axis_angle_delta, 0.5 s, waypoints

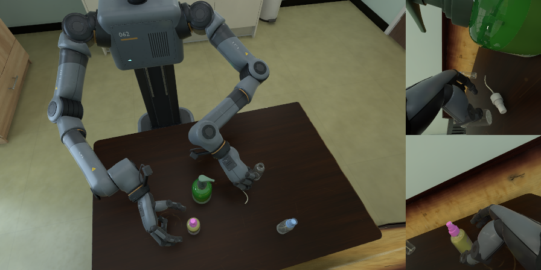R 754 17 60, 28 82 -50, 94 -33 -1, 70, tips 17 3 124, 27 89 125, 6 90 125, -13 41 67. L 655 264 55, 5 65 -76, -98 -11 -15, 19, tips 17 -22 123, 26 -71 125, 6 -44 75, -13 -40 66. Camera 900 50 766, -52 12 -84, 21 98 1

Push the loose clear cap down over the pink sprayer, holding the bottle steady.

right position: 0.0 0.0 0.0; gripper: 7.0; thumb: 0.0 0.0 0.0; index: 0.0 0.0 0.0; middle: 0.0 0.0 0.0; ring: 0.0 0.0 0.0
left position: -5.3 0.1 2.5; rotation: -0.88 -0.01 0.47 15.7; thumb: 0.0 0.0 0.0; index: 0.0 0.0 0.0; middle: 0.0 0.0 -0.1; ring: 0.0 0.0 -0.1
